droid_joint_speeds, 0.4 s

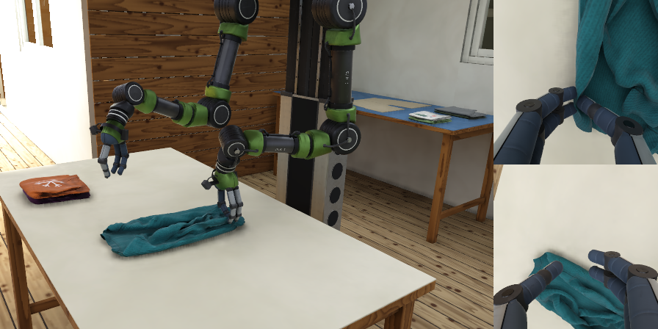R joints -1 10 102 19 -71 151, 597 -178 163, 9 0 -100, -87 -49 -8, 32, tips 0 -25 145, 12 24 147, -12 24 147. L joints -23 -12 108 22 -89 110, 360 101 44, 1 29 -96, -6 -96 -29, 0, tips 0 10 145, 12 -6 147, -12 -4 147. Torso joints 711. Base. Camera 1194 1069 609, -65 -70 -30, -74 67 3

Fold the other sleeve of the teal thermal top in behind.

[0.00, 0.00, 0.00, 0.00, 0.00, 0.00, 0.75, 0.000, 0.000, 0.000, 0.000, 0.000, 0.000, 0.000, 0.000, 0.000, -0.39, 0.16, -0.20, -0.34, -0.08, 0.30, 1.00, 0.000, 0.000, 0.000, 0.000, 0.000, 0.000, 0.000, 0.000, 0.000, 0.000, 0.000, 0.000, 0.000]
